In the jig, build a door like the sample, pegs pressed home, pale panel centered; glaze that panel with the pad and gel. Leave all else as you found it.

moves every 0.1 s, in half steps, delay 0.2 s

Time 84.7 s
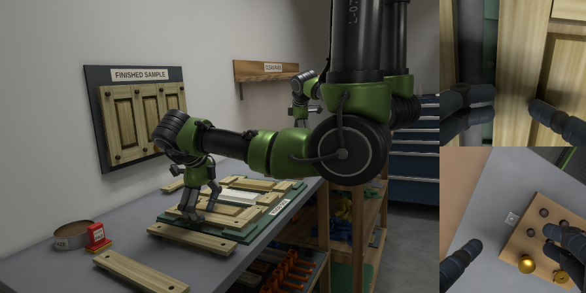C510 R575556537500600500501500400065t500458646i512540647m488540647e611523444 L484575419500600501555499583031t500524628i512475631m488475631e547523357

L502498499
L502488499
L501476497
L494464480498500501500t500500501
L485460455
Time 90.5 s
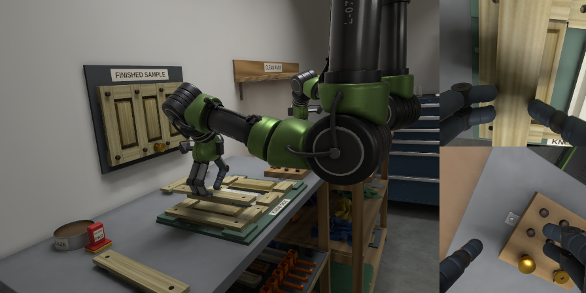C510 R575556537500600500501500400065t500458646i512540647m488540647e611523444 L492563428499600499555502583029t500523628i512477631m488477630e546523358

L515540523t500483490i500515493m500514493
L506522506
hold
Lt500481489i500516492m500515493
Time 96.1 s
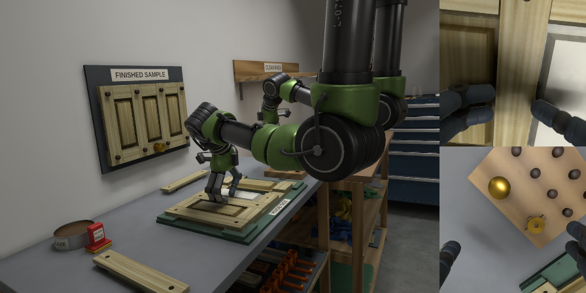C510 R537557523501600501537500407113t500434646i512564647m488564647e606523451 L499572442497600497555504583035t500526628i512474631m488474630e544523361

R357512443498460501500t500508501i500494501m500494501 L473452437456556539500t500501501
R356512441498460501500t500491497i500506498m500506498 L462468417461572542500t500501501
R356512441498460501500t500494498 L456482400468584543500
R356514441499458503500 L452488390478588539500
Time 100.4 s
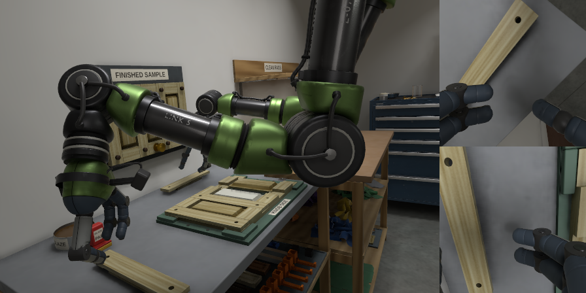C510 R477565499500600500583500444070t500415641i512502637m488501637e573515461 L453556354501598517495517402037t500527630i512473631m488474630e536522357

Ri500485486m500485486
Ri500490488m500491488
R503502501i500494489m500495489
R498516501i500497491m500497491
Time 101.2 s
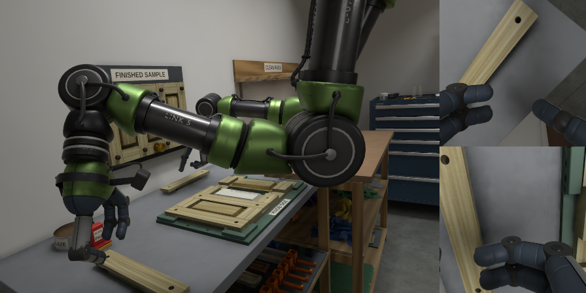C510 R476570499500600500583500445048t500414640i512479609m488479609e573515461 L453556354501598517495517402037t500527630i512473631m488474630e536522357

R502528499498500501500
R512518492
R524508486
R536502479t500501501
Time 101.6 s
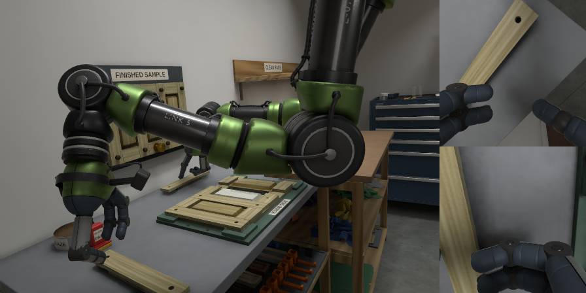C510 R476576499500600500583500444048t500414640i512479606m488479607e572515461 L453556354501598517495517402037t500527630i512473631m488474630e536522357

R541498475t500502501
R540490476t500503502
R531478482t500504502
R519464490t500502501
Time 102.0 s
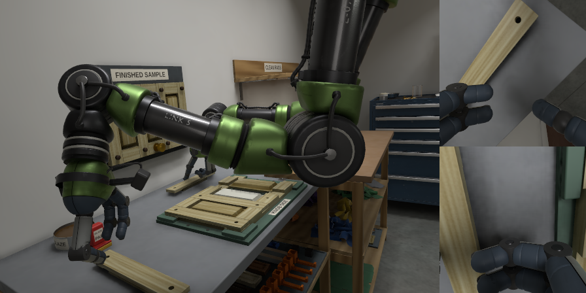C510 R481576496500600500583500444048t500414640i512479606m488479607e577517459 L453556354501598517495517402037t500527630i512473631m488474630e536523357

R507454496t500500499
R502464499t500498499
hold
hold
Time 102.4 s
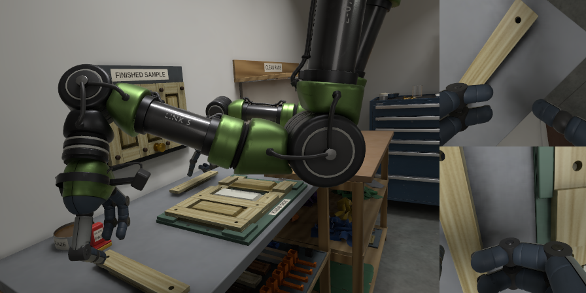C510 R484569494500600500583500445046t500416641i512479606m488479607e581519458 L453556354501598517495517402037t500527630i512473631m488474630e536522357

R501498502t500499500
hold
Rt500512504i500513511m500513511
R499498503t500523505i500545524m500545523
R495496503i500548522m500549522
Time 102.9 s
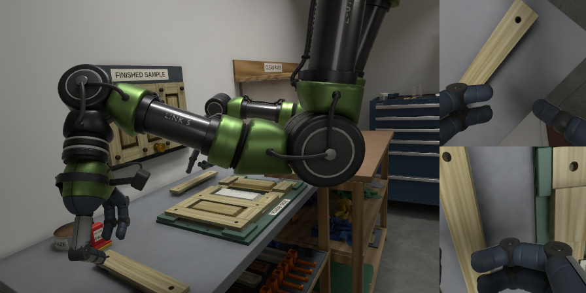C510 R484569494500600500583500445048t500414641i512479606m488479607e581518458 L453556354501598517495517402037t500527630i512473631m488474630e536522357

R492496505t500513500m500538513
R488496508t500511500
R484496513t500512500
R481496515500498500500t500512500
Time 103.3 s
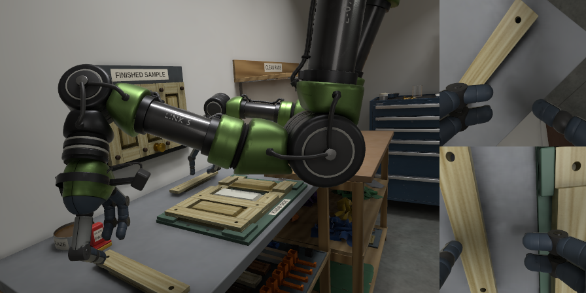C510 R483568495500600500583500445069t500437646i512522630m488523630e580518458 L453556354501598517495517402037t500527630i512473631m488474630e536522357

R479498516t500512500
R478498517499500498500t500512495
R478498517t500512490
R479498516t500513484
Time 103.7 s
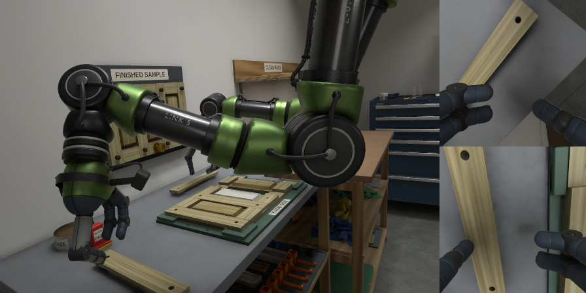C510 R479568497500600499584499445060t500452645i512529630m488529630e575516460 L453556354501598517495517402037t500527630i512473631m488474630e536522357

R480498513t500510489
R482500512t500505501i500496499m500496499
R484498513t500499500i500501500m500501500
R488500510t500504497i500498499m500497499
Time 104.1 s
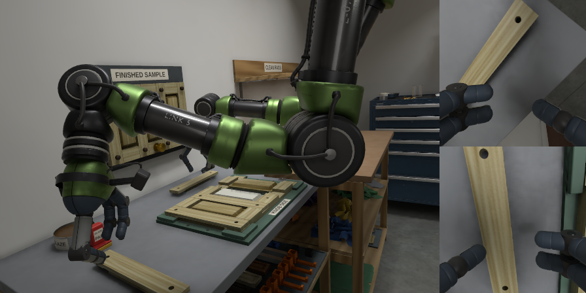C510 R475568500501600499583498445045t500466632i512529630m488529630e571514462 L453556354501598517495517402037t500527630i512473631m488474630e536522357

R491498508t500511492i500494498m500494498
R493498507t500516492i500490497m500490497
Rt500499499i500502501m500502501
Rt500493502i500507502m500507502
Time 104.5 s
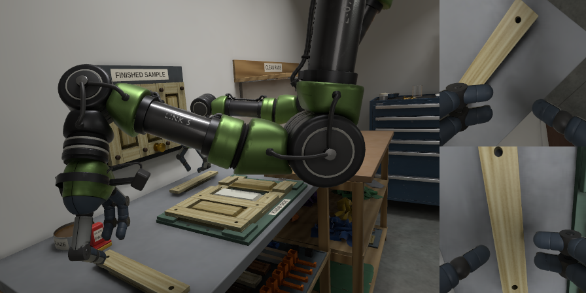C510 R472568502501600499583499445038t500471630i512526629m488526629e568513463 L453556354501598517495517402037t500527630i512473631m488474630e536522357

hold
Ri500504501m500504501
hold
R502502499
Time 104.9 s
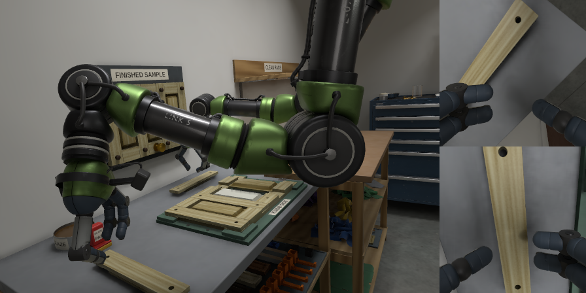C510 R472568502501600499583499445041t500470629i512529630m488529630e567512464 L453556354501598517495517402037t500527630i512473631m488474630e536523357

R502520499500498500500
R501540502
R501548502
R501544502
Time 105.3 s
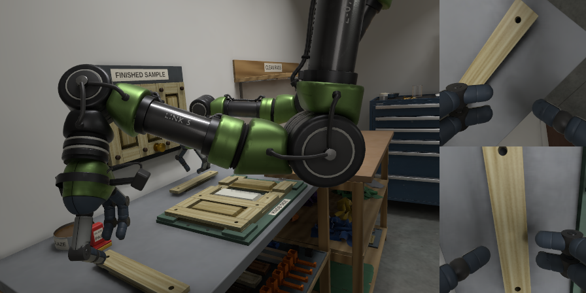C510 R472570502501600499584498445042t500470629i512529630m488529631e567512464 L453556354501598517495517402037t500527630i512473631m488474630e536522357

R503526501500500500500
R503512501
hold
hold
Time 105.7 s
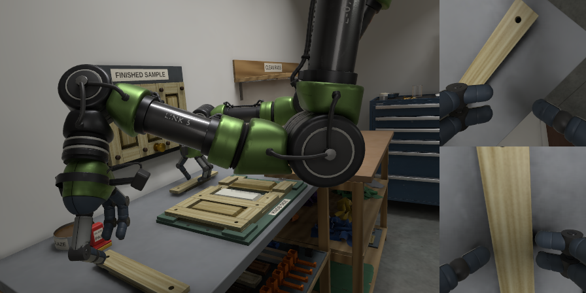C510 R471577502502600499584498445042t500470629i512529630m488529631e567512464 L453556354501598517495517402037t500527630i512473631m488474630e536522357

hold
Rt500508500i500492500m500492500
Rt500512500i500488500m500488500
Rt500512500i500488500m500488500
Rt500501498i500500499m500499499
